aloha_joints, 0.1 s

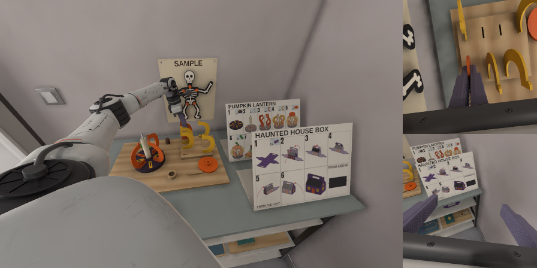R joints 78 105 -15 112 -47 88 7, 311 -352 512, 69 46 -57, 48 -87 -12, 128. L joints 73 69 -65 50 -88 84 -54, 508 607 107, 22 -15 -96, -56 -83 0, 4. Torso joints 401. Base. Head 47 36. Camera 130 65 536, 55 60 -58, 74 -68 0
[1.272, 1.198, -1.133, 0.875, -1.538, 1.468, -0.948, 0.03, 1.357, 1.827, -0.262, 1.955, -0.823, 1.541, 0.116, 1.00, 0.401, 0.000, 0.000, 0.000, 0.827, 0.624]

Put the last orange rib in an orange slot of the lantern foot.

[1.403, 1.207, -1.116, 0.898, -1.604, 1.607, -0.883, 0.00, 1.358, 1.828, -0.262, 1.955, -0.823, 1.541, 0.116, 1.00, 0.401, 0.000, 0.000, 0.000, 0.827, 0.624]
